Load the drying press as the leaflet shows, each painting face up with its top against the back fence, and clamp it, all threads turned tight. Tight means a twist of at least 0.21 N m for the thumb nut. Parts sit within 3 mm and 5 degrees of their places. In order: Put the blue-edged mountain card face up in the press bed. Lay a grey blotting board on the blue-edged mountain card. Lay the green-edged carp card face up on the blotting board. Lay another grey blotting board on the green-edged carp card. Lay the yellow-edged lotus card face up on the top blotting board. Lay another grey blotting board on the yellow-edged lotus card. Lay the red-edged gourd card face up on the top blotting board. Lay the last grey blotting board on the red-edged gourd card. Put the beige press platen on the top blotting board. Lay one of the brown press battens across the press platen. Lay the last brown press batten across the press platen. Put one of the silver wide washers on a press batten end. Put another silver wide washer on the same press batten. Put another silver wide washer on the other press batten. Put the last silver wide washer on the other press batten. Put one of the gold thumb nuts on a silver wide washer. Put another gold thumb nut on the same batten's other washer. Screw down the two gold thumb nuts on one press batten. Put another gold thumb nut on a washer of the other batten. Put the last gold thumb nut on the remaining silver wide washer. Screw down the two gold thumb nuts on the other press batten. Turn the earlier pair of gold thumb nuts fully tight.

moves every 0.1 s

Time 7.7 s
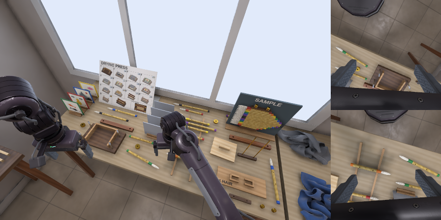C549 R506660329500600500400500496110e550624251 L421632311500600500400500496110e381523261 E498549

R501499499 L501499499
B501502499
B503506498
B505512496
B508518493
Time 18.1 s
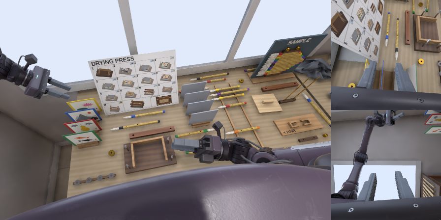C559 R506619292401485507486599505035e623565276 L401632350563577511521497402035e387550274 E488559

R500518499e499520501 L501518498e503519504
R500515499e500517501 L501516499e503517503
R501517499e500518501 L501516499e503518503
R501518499e500519500 L501517498e503519503
R500517499e500518500 L501516498e503518503
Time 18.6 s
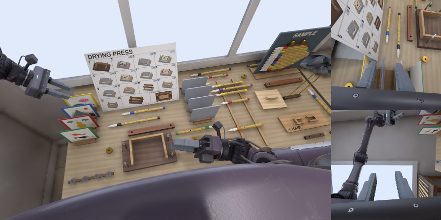C559 R506619292401485507486599505035e623566276 L402632350563577511521497402035e387550274 E488559

R500515499e500517501 L501515498e503517503
R500516499e500518502 L500516498e503518503
R500518499e500519501 L500518498e503519503
R500517499e500519501 L501517499e503518503
R501517499e500518501 L501517499e503518503
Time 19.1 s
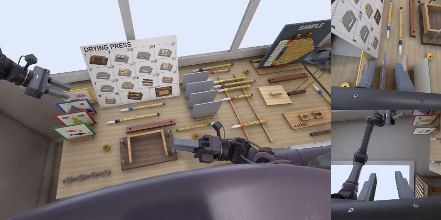C559 R506619293401485506486599505035e623565276 L401632350563577511521497402035e387550274 E488559

R501518499e500519501 L501517499e503519503
R500516499e501518499 L501515498e502519503
R500510499e502514498 L501510498e502515502
R501505498 L501504498e501509502
R500501499 L501500498e501503503
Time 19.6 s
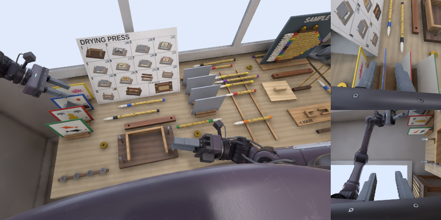C559 R506617292401485507486599505035e624565275 L402630350563577511521497402035e387550274 E488559

hold
hold
hold
L501507499
L501514499499500500500e506504507
L501519499e507506509
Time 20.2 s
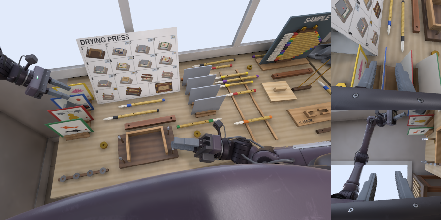C559 R506617293401485506486599505035e623565275 L402633350563577510521496402035e388551275 E488559

L501520499499501499500e509507509
L500514498e507507507
L500505499500500500465
hold
hold
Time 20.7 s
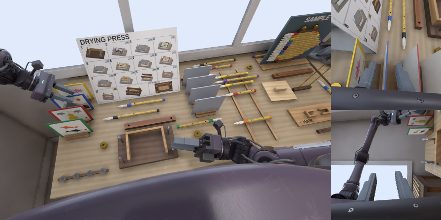C559 R506617293401486507486599505035e624565275 L402639350564576509520495402035e390553277 E488559

hold
hold
hold
hold
L501499498
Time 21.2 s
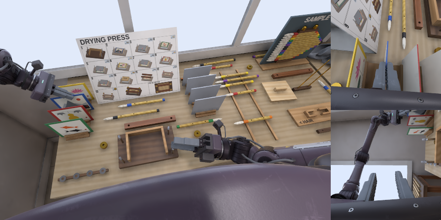C559 R506617293401486507486599505035e623565275 L401639350564576509520495402002e390553277 E488559

L501497498
L501490498
L501479498
L501464498
L501452498
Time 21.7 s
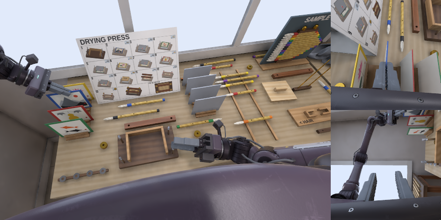C559 R506617292401485506486599505035e624565275 L402630350564577509520495402002e387547274 E488559

L501447498
L502446498
L505449497497499499500
L511455495494498498500
L524472490487497495500e511481508
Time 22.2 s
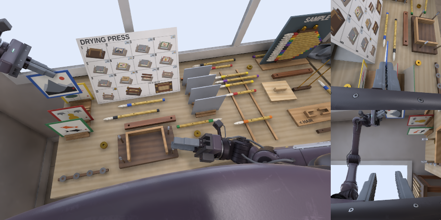C559 R506617293401485506486599505035e624565275 L404602349565576507522491403002e387532271 E488559

L536489485480495492500e512489511
L545502482475493491500e511501513
L550509480472492490500e509512515
L552511479471492489500e506517513
L552511479471491489500e503523508
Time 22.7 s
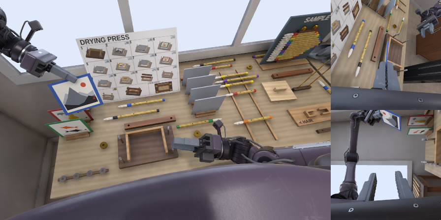C559 R506617293401485507486599505035e623565275 L428603340578561483528443423002e391533277 E488559

L551510480471491490500e500527505
L550510480472491490500e497535501
L551509481472491489500e497544498
L549509482472491489500
L545508484474492491500
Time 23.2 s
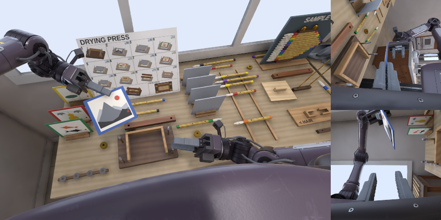C559 R506617293401485507486599505035e623565275 L457609330591530471521407470002e389555276 E488559

L538507487478493492500
L524504492485495494500
L511502496493497497500
L504500498498499499500
hold
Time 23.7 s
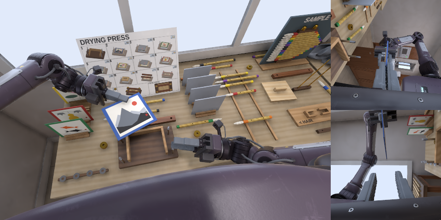C559 R506617293401485506486599505035e623565275 L469611327595515473514401495002e390569273 E488559

hold
hold
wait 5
R492498499
R483497500
R469496501
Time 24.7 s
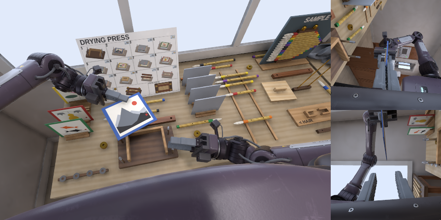C559 R502617293401485506486599505035e622567277 L469611327595515473514401495002e390569273 E488559

R457494502 L499500499
R455493503
R460494505501500499500e479521521
R469495511
R478496517 L501499498
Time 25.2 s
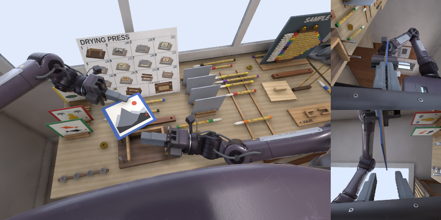C559 R480614296401486506486599506035e612579287 L468611327595515473514401495002e390568273 E488559

R487497515
R493497510
hold
R500499500
R500499499500500500465
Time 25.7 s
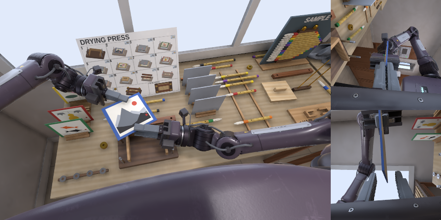C559 R476613301401486506486599506035e610581289 L469611327595515473514401495002e390569273 E488559

hold
hold
hold
hold
hold
hold
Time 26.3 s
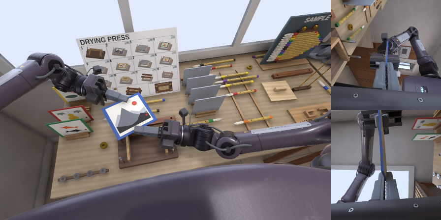C559 R476613301401486506486599506002e609581289 L469611327595515473514401495002e390569273 E488559

hold
hold
hold
L500499499500500501533
hold
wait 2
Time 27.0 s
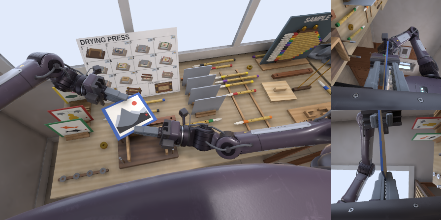C559 R476613301401486506486599505002e609581289 L468611327595515473514401495028e390568273 E488559

hold
hold
L494499500
L483497503501500500500
R501501498499501500500 L470499503506502502500
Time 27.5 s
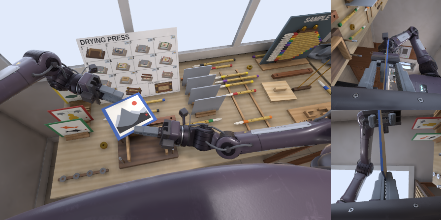C559 R476613301401486506486599505002e609581289 L463610328595516473515401493035e390566274 E488559

R501504496497503499500 L458503502513504505500
R503510492493506495500 L454507499520506507500
R505519487487511491500 L458512493526507509500
R507527482482514489500 L462516489529508510500
R508531478479517487500 L463517489529509511500
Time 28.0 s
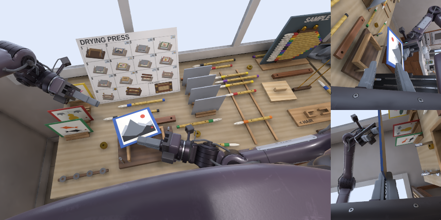C559 R479623295404504526500599483002e612583284 L439617326587543475526418449035e386548272 E488559

R508536480481516488500 L464516491529509511500
R507542484485513490500e491520491 L464516493529508511500
R505539489489508493500e489518495 L463517494529508511500
R502527495495504497500e492512497 L463516494529509511500
R501515498 L464514493528509510500
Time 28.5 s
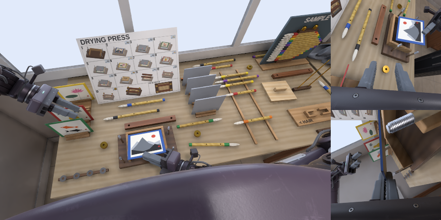C559 R481642289411524539508592462002e608592279 L419626322572569494526465410035e377540257 E488559

L466512494528508510500
R501500499500500500500 L472510495523506508500e489508469
L482506497515504506500e494510480
L491504498508502504500e497507489
L498501499e499502497
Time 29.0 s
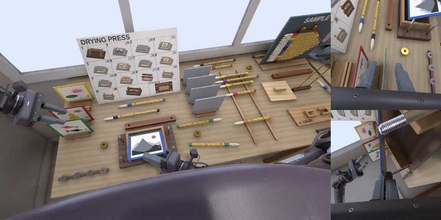C559 R482643289411524539508592462002e608592279 L407631321563577511521497402035e372543243 E488559

hold
hold
hold
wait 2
L501499500
hold
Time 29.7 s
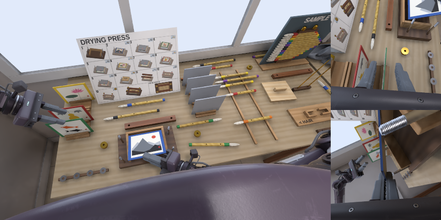C559 R481643289411524539508592462002e608593279 L407631321563577511521497402035e372543243 E488559

hold
hold
R501505499
R501512499
R501517499
R501518498
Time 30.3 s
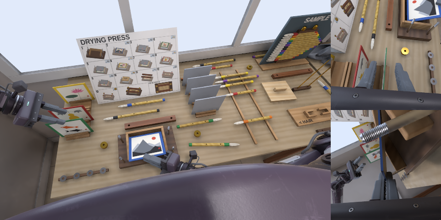C559 R481647289411524539508592462002e607595278 L407631321563577511521497402035e372543243 E488559

R501512498
R502505499500500500540
R502502500500500500540
R501500499500500500540
R501499499500500500540
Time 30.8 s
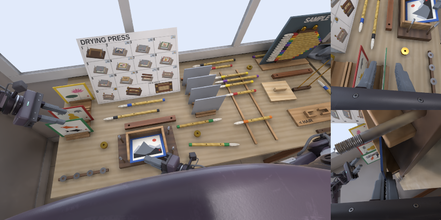C559 R482651289411524539508592462004e605596278 L407631321563577511521497402035e372543243 E488559

R501499499500500500540
R501500499500500500540
R501500500500500500540
R501500500500500500540
hold
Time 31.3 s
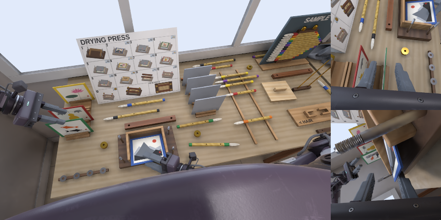C559 R482651289411524539508592462050e606596278 L407631321563577511521497402035e372543243 E488559

R501499499
hold
hold
hold
R503500496
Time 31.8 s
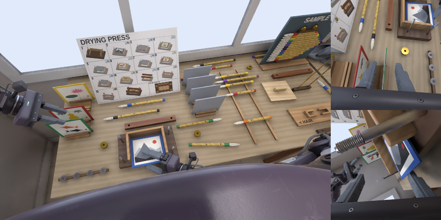C559 R482651289411524539508592462082e606596278 L407631321563577511521497402035e372543243 E488559

R505501494
R505501493
R505501493
R503500498
R501500504
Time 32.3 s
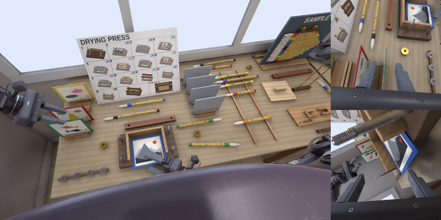C559 R483651287411524539508592462082e607596277 L407631321563577511521497402035e372543243 E488559

R499499508
R498498510
R499498509
R500499506
R500499503
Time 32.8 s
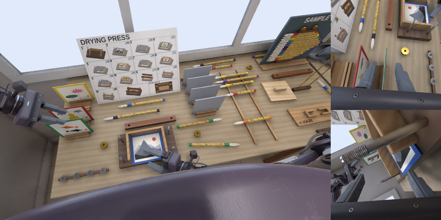C559 R483651291411524539508592462082e606595278 L407631321563577511521497402035e372543243 E488559

R501498501501500500460
R502492496501500500460
R503483492500500500460
R504470493499500500500e510486503
R507462500497500500500
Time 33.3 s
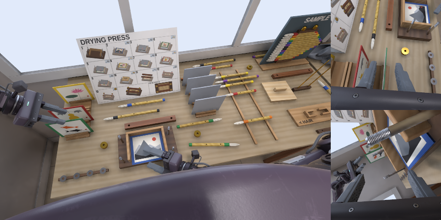C559 R483643289411525539509592461082e609591278 L407631321563577511521497402035e372543243 E488559

R515468512493500499500
R524479523488500498460
R531489530483500497500
R536496535481500496500
R538498536480500496500
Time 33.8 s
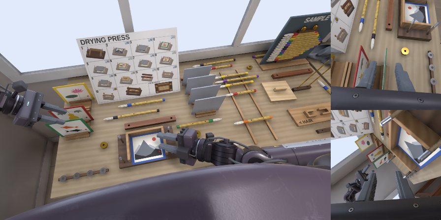C559 R497633303413538531513579440035e622568277 L407631321563577511521497402035e372543243 E488559

R538498536479500496500
R538498535479500496500
R538498535479500496500 L501499499
R538499535479500496500
R538498535480500496500
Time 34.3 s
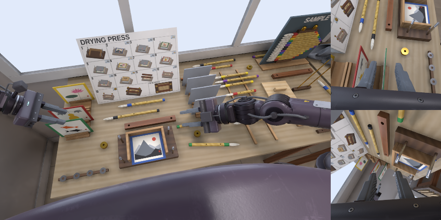C559 R518632323417554513518548414035e626554273 L407631321563577511521497402035e372543243 E488559

R537497535480500496500
R537497534479499496500
R537497533480499495500
R535497532481500495500e485507532
R527497525485500497500
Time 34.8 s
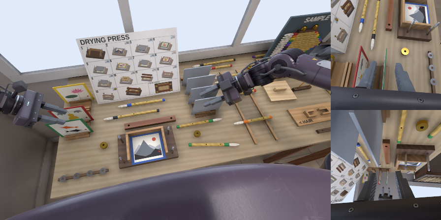C559 R538630343422561490520510403035e621556283 L407630321563577511521497402035e372543242 E488559

R519498517490500498500
R509500506494499498500
R502499501
R500500498
R500500498501500500500
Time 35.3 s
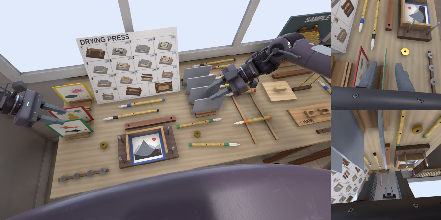C559 R543629348423562483521500402035e618557289 L408630320563577511521497402035e372543242 E488559

hold
hold
R500507499 L500506499
R500514499 L500513499
R501519499 L500518499
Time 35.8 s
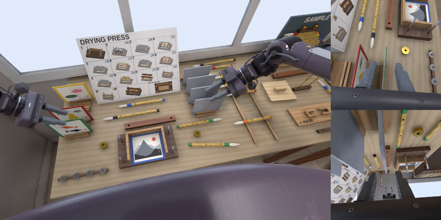C559 R543633348423562484521500402035e617558290 L407633321563577511521497402035e372544243 E488559

R501519499 L500519499
R500512498 L500513499
R500504498500501500465 L500504499500501500465
hold
hold
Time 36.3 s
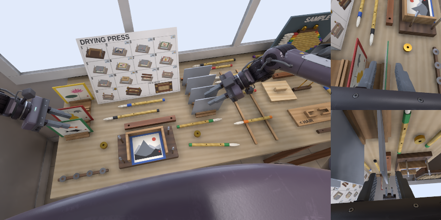C559 R543638347423562484520500402035e617560291 L407639320563577510520496402033e372545245 E488559

hold
R500500499
hold
hold
hold
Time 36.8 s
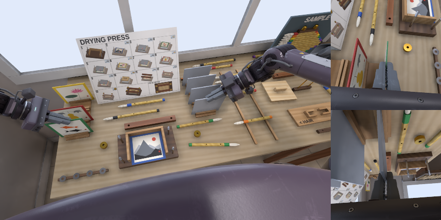C559 R543638347423562484520500402003e617560291 L407639320563577510520496402002e372545245 E488559

R500497499 L501497499
R500486499 L501486499
R499475498501500500500 L501475499500499500500
R496476494503500500500 L506475498497499499500
R490483489506499501500 L513480498492498497500
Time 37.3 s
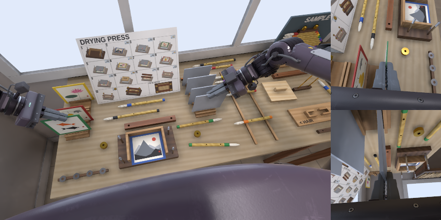C559 R543631347423562486520502402003e619557288 L408631320564576509521495402002e372543243 E488559

R480494481510499503500 L526484501484496494500
R470501473515500504500 L537487502477493492500
R464503467519500504500 L544488502473492490500
R461501464520500504500 L546487501471492489500
R461501463520500505500 L546486501471492489500
